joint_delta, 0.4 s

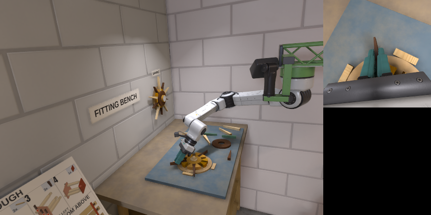R joints 28 80 -100 93 -123 50 39, 882 243 53, 47 36 -80, 60 -80 0, 9. Torso joints 448. Base. Camera 442 1172 679, 46 -84 -28, -89 -46 -9

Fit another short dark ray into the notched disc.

R499494496496493496501491 B500500500
